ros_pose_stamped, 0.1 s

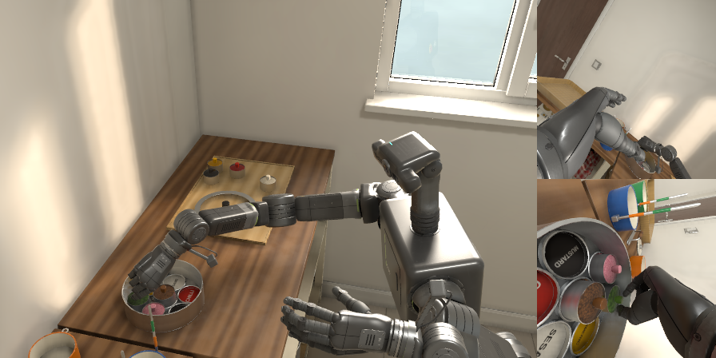R 758 -36 914, 64 -19 -75, 29 96 1, 10, tips 15 29 125, 15 63 126, 7 45 63, -10 43 56, -22 41 51. L 355 303 1218, 59 -80 -14, -79 -53 -29, 96, tips 15 12 123, 21 -106 124, 4 -106 125, -13 -107 122, -28 -104 102. Base. Camera 465 926 1858, -4 -84 -53, -100 4 1
right_pose: {position: {x: 0.7577, y: -0.0355, z: 0.9140}, orientation: {x: 0.139, y: 0.925, z: -0.047, w: 0.352}}
right_gripper: {position: 0.0096}
right_thumb: {thumb_x: 0.0154, thumb_y: 0.0294, thumb_z: 0.1245}
right_index: {index_x: 0.0154, index_y: 0.0630, index_z: 0.1255}
right_middle: {middle_x: 0.0068, middle_y: 0.0449, middle_z: 0.0631}
right_ring: {ring_x: -0.0104, ring_y: 0.0426, ring_z: 0.0563}
right_little: {little_x: -0.0218, little_y: 0.0414, little_z: 0.0512}
left_pose: {position: {x: 0.3545, y: 0.3025, z: 1.2176}, orientation: {x: 0.616, y: -0.437, z: 0.623, w: 0.206}}
left_gripper: {position: 0.0960}
left_thumb: {thumb_x: 0.0150, thumb_y: 0.0120, thumb_z: 0.1231}
left_index: {index_x: 0.0211, index_y: -0.1056, index_z: 0.1242}
left_middle: {middle_x: 0.0040, middle_y: -0.1062, middle_z: 0.1253}
left_ring: {ring_x: -0.0126, ring_y: -0.1069, ring_z: 0.1215}
left_little: {little_x: -0.0282, little_y: -0.1044, little_z: 0.1022}
base: {forward: 0.0000, left: 0.0000, turn_left: 0.000}

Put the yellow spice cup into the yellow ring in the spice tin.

right_pose: {position: {x: 0.7560, y: -0.0406, z: 0.9507}, orientation: {x: 0.139, y: 0.924, z: -0.047, w: 0.352}}
right_gripper: {position: 0.0120}
right_thumb: {thumb_x: 0.0154, thumb_y: 0.0274, thumb_z: 0.1245}
right_index: {index_x: 0.0154, index_y: 0.0661, index_z: 0.1255}
right_middle: {middle_x: 0.0068, middle_y: 0.0449, middle_z: 0.0681}
right_ring: {ring_x: -0.0104, ring_y: 0.0416, ring_z: 0.0602}
right_little: {little_x: -0.0218, little_y: 0.0404, little_z: 0.0542}
left_pose: {position: {x: 0.3541, y: 0.3025, z: 1.2178}, orientation: {x: 0.615, y: -0.437, z: 0.623, w: 0.206}}
base: {forward: -0.0003, left: -0.0001, turn_left: 0.000}
